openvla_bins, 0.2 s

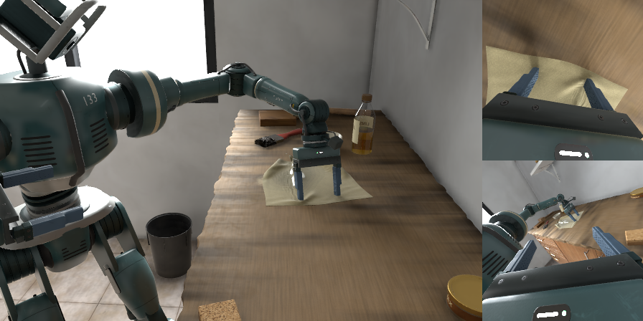R -287 50 643, 74 -22 63, 64 50 -58, 110. L 200 84 1050, 9 99 11, -98 10 -18, 89. Camera 1417, -2 -92 -40

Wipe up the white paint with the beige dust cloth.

128 128 128 128 128 128 255 116 138 108 128 136 131 206
